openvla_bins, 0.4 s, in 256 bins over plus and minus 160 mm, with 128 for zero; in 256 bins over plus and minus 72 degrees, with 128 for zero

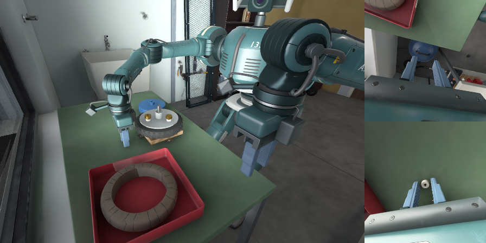R -205 68 645, -4 85 52, -49 -47 73, 27. L 139 80 340, -2 86 52, 82 -28 49, 36. Base. Camera 412, 3 -86 -52

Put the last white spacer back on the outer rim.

129 128 128 128 128 128 52 128 128 128 128 128 128 84 128 128 128
